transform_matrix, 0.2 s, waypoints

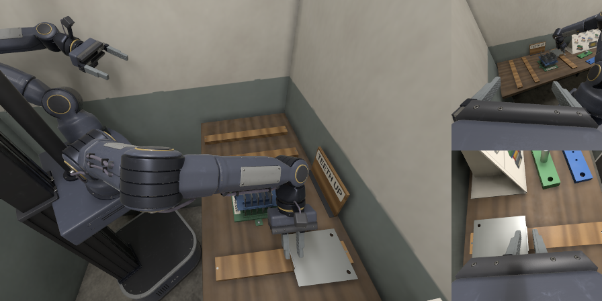R 321 -691 927, -32 -44 -84, -81 59 0, 24. L 263 60 1241, 53 -73 -43, -84 -52 -14, 110. Base. Camera 95 -754 1508, 42 57 -70, 75 -66 -8
right matrix: -0.496 -0.805 -0.324 0.321 -0.676 0.593 -0.438 -0.691 0.545 0.002 -0.839 0.927; gripper: 0.024
left matrix: 0.123 -0.840 0.528 0.263 -0.430 -0.524 -0.735 0.060 0.895 -0.137 -0.426 1.241; gripper: 0.110
base: 0.000 0.000 0.000

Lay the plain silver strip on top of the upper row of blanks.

right matrix: -0.496 -0.806 -0.324 0.321 -0.676 0.592 -0.438 -0.691 0.545 0.002 -0.839 0.917
left matrix: 0.121 -0.840 0.529 0.263 -0.429 -0.525 -0.735 0.060 0.895 -0.138 -0.424 1.241
